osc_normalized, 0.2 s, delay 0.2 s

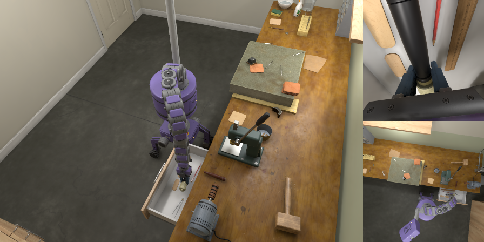R 306 -513 538, 16 -34 -93, 98 15 11, 32. Base. Camera 711 -1135 2198, -31 52 -79, 90 43 -7

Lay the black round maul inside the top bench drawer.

[-0.002, 0.002, -0.002, 0.000, 0.000, 0.000, 0.98, 0.000, 0.000, 0.000]
